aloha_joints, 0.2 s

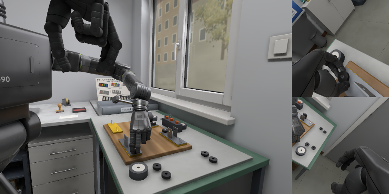R joints -23 132 43 121 112 -43 24, 417 -158 347, 0 0 -100, 82 58 0, 37, tips 15 21 124, 24 72 125, 6 73 125, -10 40 66, -22 39 59. L joints 81 52 -100 106 95 -40 -30, 422 136 55, 0 0 -100, -24 97 0, 19, tips 19 -30 124, 24 -66 125, 5 -61 123, -10 -43 56, -22 -42 51. Torso joints 274. Base. Camera 567 -385 335, -20 97 -15, 98 21 2
[1.405, 0.915, -1.739, 1.856, 1.659, -0.694, -0.528, 0.20, 0.019, -0.030, 0.124, 0.024, -0.066, 0.125, 0.005, -0.061, 0.123, -0.010, -0.043, 0.056, -0.022, -0.042, 0.051, -0.405, 2.311, 0.746, 2.109, 1.949, -0.756, 0.422, 0.38, 0.015, 0.021, 0.124, 0.024, 0.072, 0.125, 0.006, 0.073, 0.125, -0.010, 0.040, 0.066, -0.022, 0.039, 0.059, 0.274, 0.000, 0.000, 0.000]

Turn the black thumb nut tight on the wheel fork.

[1.398, 0.904, -1.724, 1.836, 1.718, -0.728, -0.627, 0.04, 0.015, -0.063, 0.109, 0.022, -0.048, 0.119, 0.006, -0.051, 0.118, -0.010, -0.043, 0.056, -0.021, -0.042, 0.051, -0.406, 2.310, 0.746, 2.109, 1.949, -0.756, 0.422, 0.38, 0.014, 0.021, 0.124, 0.024, 0.072, 0.126, 0.006, 0.072, 0.125, -0.010, 0.040, 0.066, -0.021, 0.039, 0.059, 0.274, 0.000, 0.000, 0.000]
